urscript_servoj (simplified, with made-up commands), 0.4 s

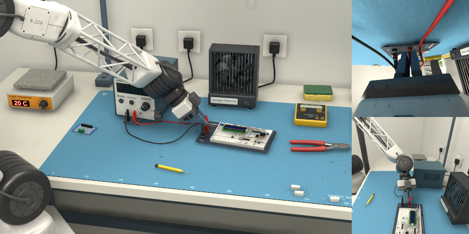R joints -11 -46 83 91 -54 35 90, 627 30 41, 52 -37 -77, 61 79 2, 8. Camera -264 -1280 908, 46 75 -47, 84 -53 -3
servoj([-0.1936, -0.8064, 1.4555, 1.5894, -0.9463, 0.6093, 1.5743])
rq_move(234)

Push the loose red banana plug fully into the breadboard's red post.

servoj([-0.1940, -0.8060, 1.4557, 1.5885, -0.9450, 0.6116, 1.5761])
rq_move(193)
